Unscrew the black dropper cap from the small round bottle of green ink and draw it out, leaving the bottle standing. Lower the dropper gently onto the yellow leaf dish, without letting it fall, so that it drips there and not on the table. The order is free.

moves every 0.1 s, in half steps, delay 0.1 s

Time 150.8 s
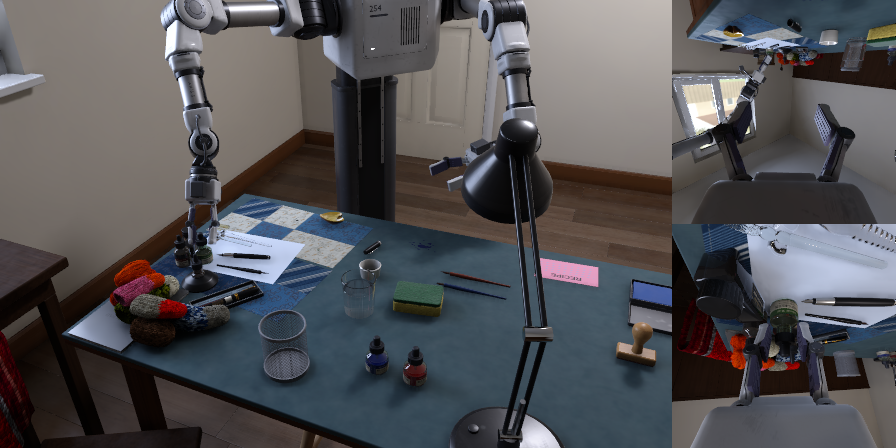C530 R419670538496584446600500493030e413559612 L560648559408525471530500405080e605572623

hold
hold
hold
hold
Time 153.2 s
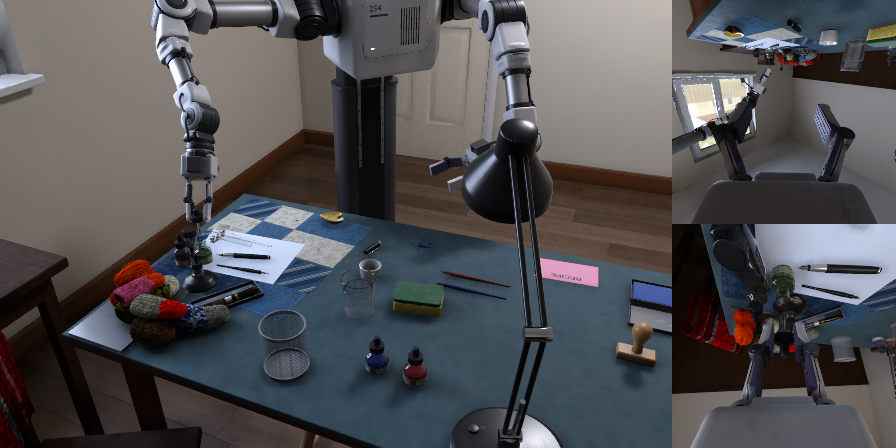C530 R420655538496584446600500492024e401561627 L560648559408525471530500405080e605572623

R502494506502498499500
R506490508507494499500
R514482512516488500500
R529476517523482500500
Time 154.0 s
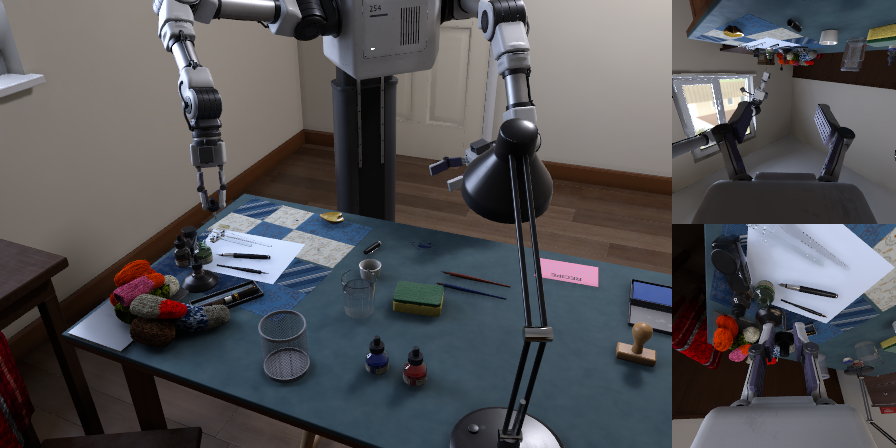C530 R430649543503594467599501512024e407552622 L560648559408525471530500405080e605572623

R566492534529474505500
R567496536529474505500
R567498536531476506500
R566502534530476509500
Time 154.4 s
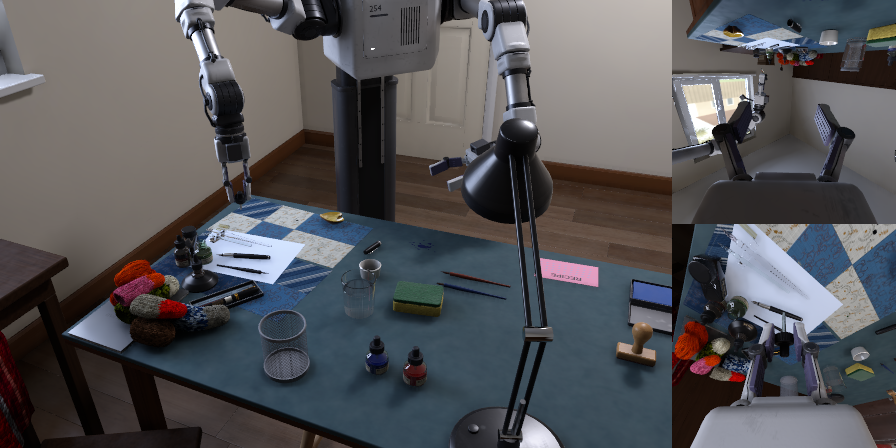C530 R444648550503599489595500530024e420541612 L560648559408525471530500405080e605572623

R566504531529476510500
R566504531527476512500
R568504533527476512500
R568506533527476514500
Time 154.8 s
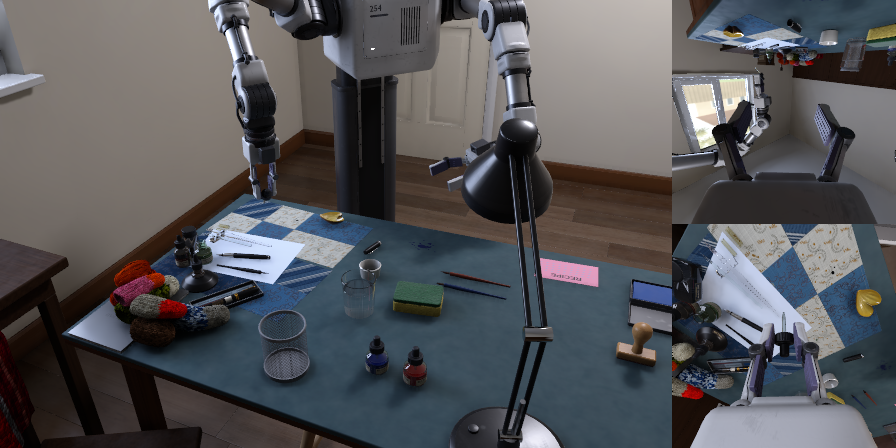C530 R458649556495599509589501547024e442534600 L560648559408525471530500405080e605572623

R566506531525476516500
R566508531525476516500
R566510531524476517500
R566516531524476517500
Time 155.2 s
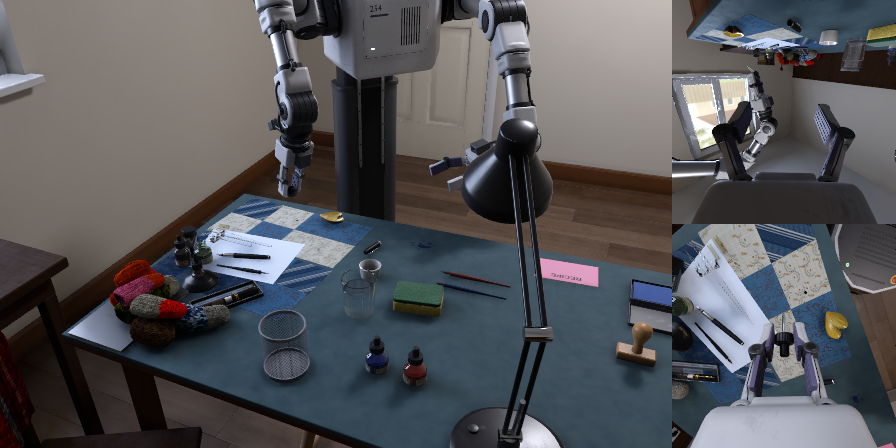C530 R472651562480595525579500562024e466534592 L560648559408525471530500405080e605572623

R563520531522478518500
R562524530522478521500
R561530528520476522500
R557536526519476521500
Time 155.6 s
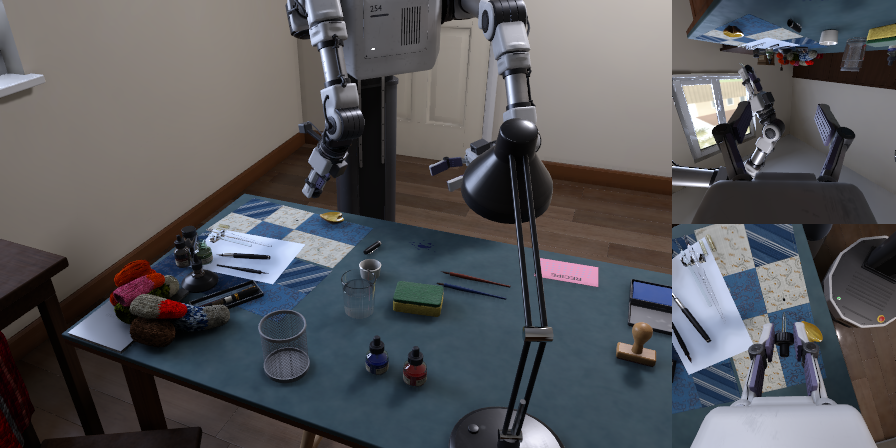C530 R486656568460585535567500574024e492541589 L560648559408525471530500405080e605571623

R550538521518476522500
R538536516515478522500
R528530513513480520500
R518520509508486514500
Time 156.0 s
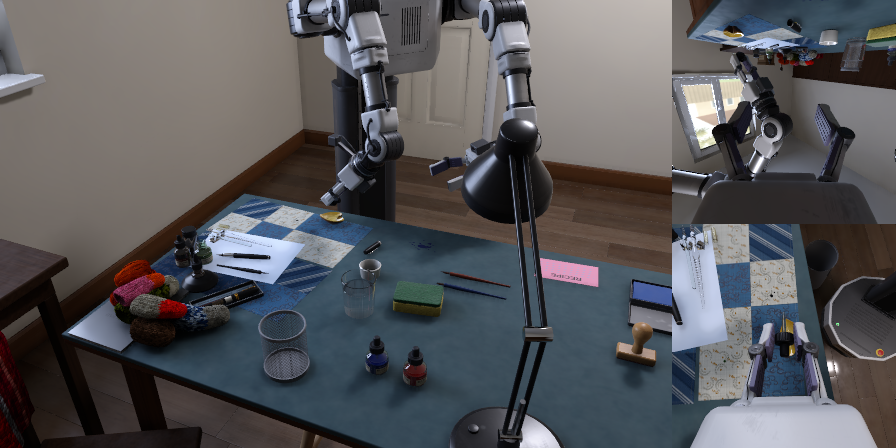C530 R496664572441572537553500585024e512555590 L560648559408525471530500405080e605571623

R509510505505492509500
hold
R500500503
hold
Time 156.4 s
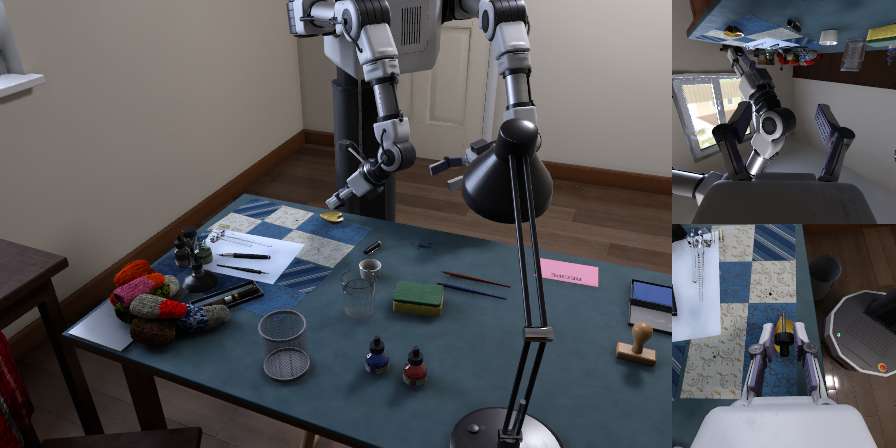C530 R497666572435567536548500588024e518562591 L560648559408525471530500405080e605571623

hold
hold
hold
R498500501
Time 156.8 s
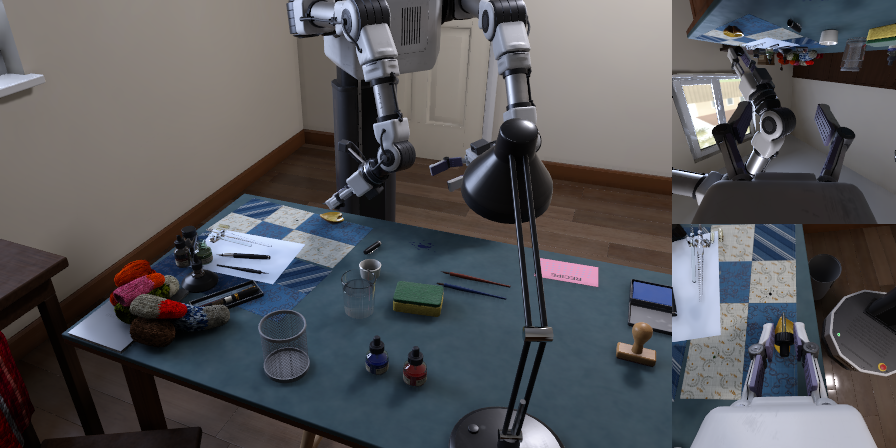C530 R497667572435567536548500588024e518562591 L560648559408525471530500405080e605571623

hold
hold
hold
R501516502501498502500
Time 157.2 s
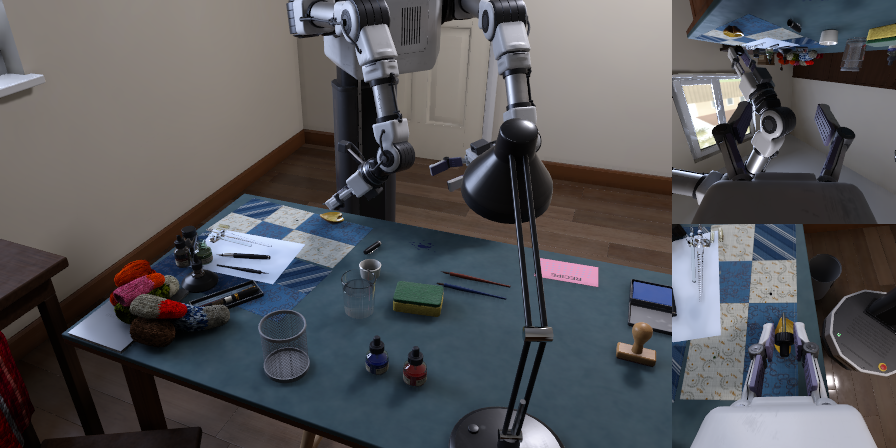C530 R497667572435567536548500588024e518562590 L560648559408525471530500405080e605571623

R500534500
R499536498500498503500
R499524498
R500510503500498500500
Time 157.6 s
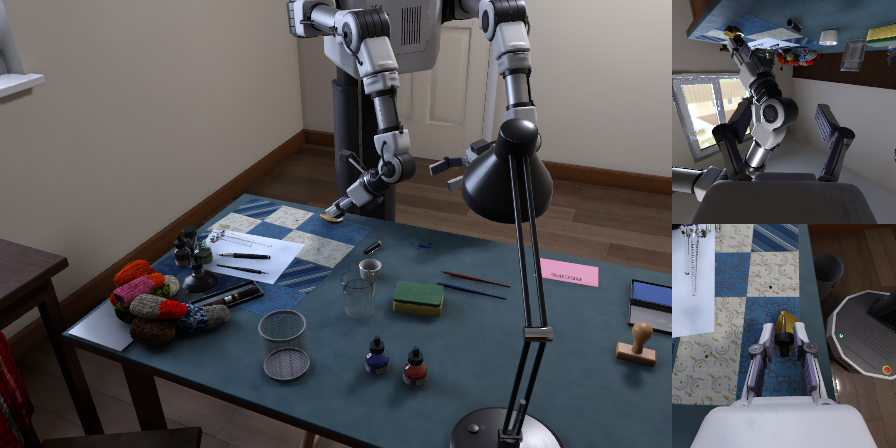C530 R497673572434566536547500588024e518568590 L560648559408525471530500405080e605571623

hold
R500498503
hold
R500500503500500500511
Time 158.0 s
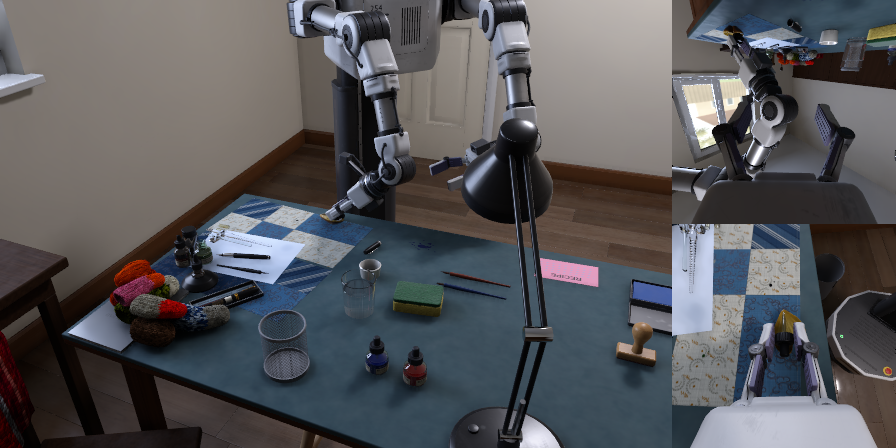C530 R497674572434566535547500588024e518570590 L560648559408525471530500405080e605571623

R500498503
hold
hold
R501496502
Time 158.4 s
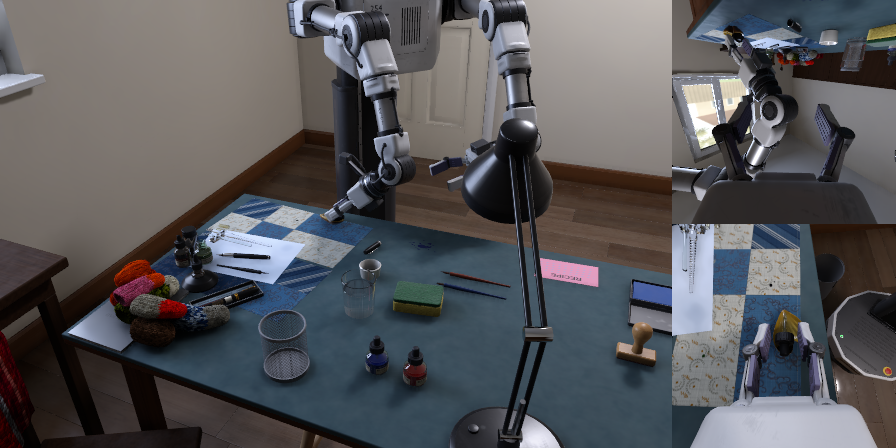C530 R497674572434566535547500588035e518570590 L560648559408525471530500405080e605571623

R503486500
R507470499
R516446495
R524424488500500500535
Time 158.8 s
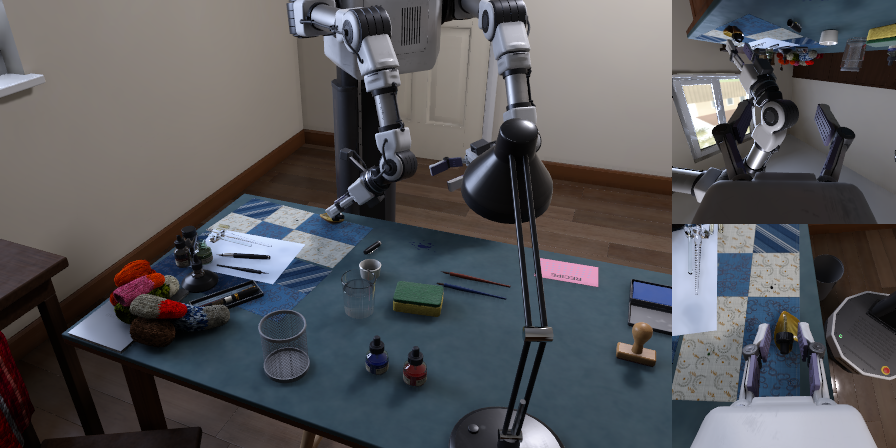C530 R498670571434566535547500588035e518567590 L560648559408525471530500405080e605571623

R530416486
R533420484
R528440487
R519462492
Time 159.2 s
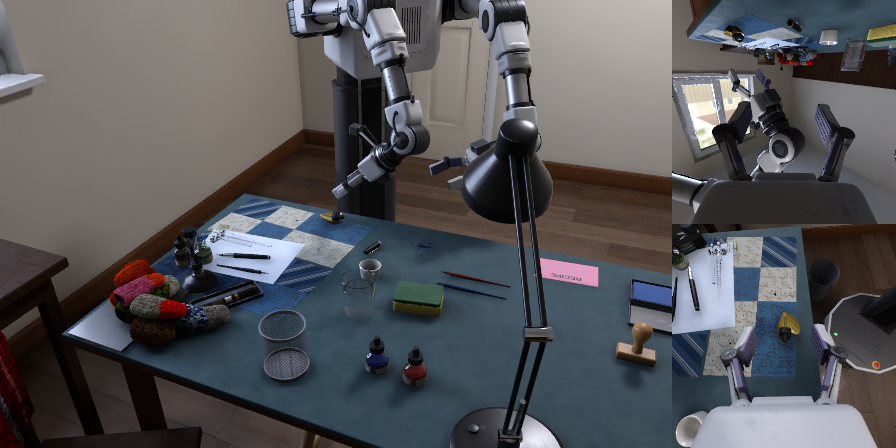C530 R505653568434566535546500589071e521556593 L560648559408525471530500405080e605571623

R509482498
hold
hold
hold
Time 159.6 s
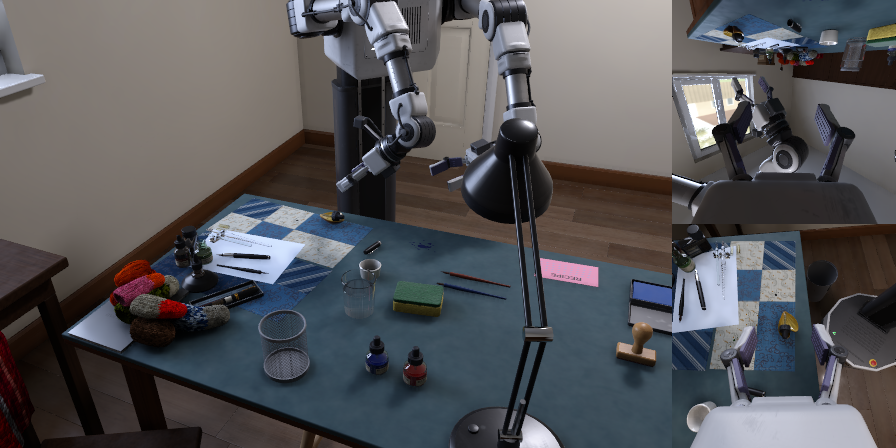C530 R506650567434566535547500588070e522553594 L560648559408525471530500405080e605571623

hold
hold
hold
hold
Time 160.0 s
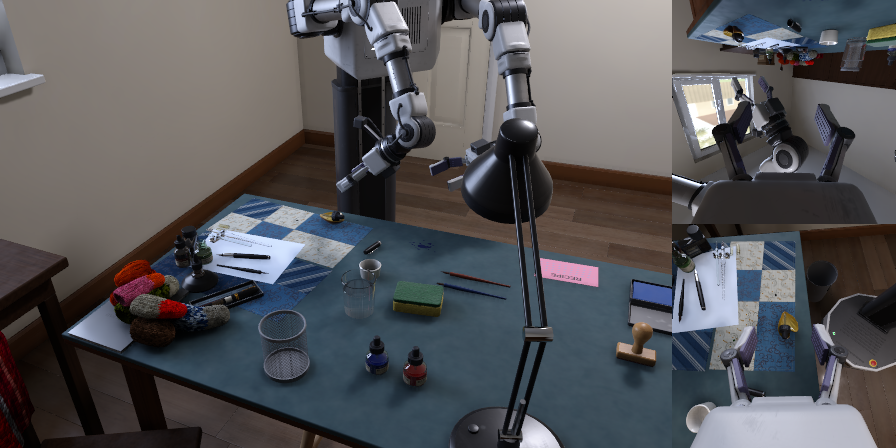C530 R506650567434566535547500588070e522553594 L560648559408525471530500405080e605571623

hold
hold
hold
hold
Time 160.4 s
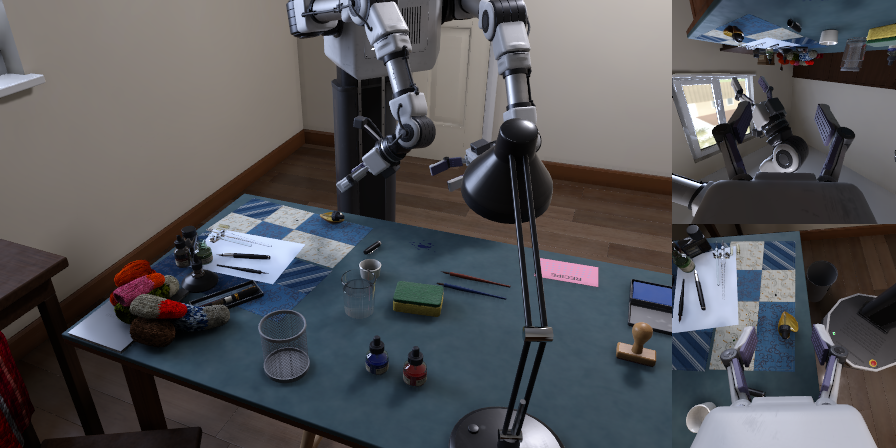C530 R506650567434566535547500588070e522553594 L560648559408525471530500405080e605571623

hold
hold
hold
hold
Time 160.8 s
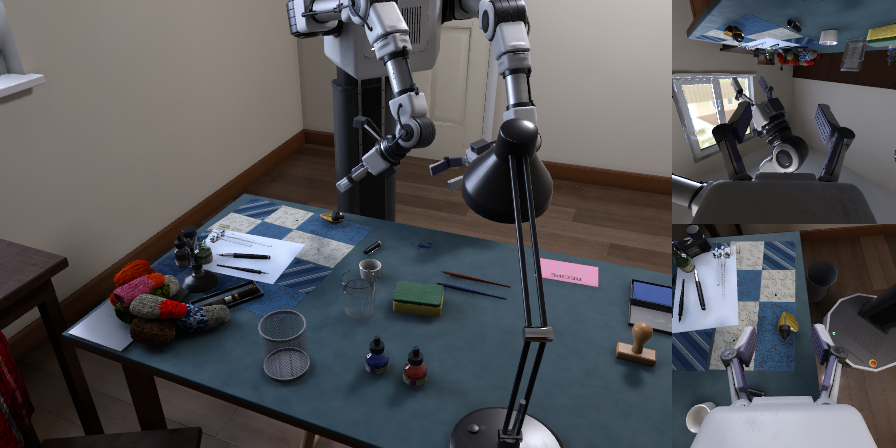C530 R506650567434566535547500588070e522553594 L560648559408525471530500405080e605571623

hold
hold
hold
hold
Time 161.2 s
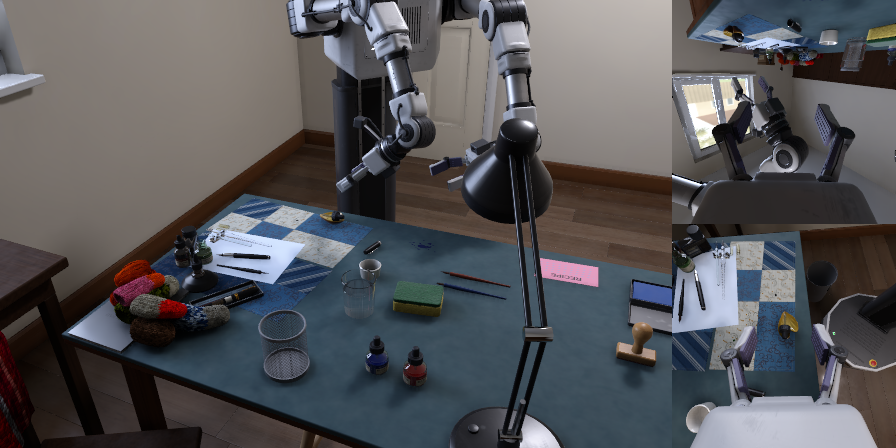C530 R506650567434566535547500588070e522553594 L560648559408525471530500405080e605571623

done
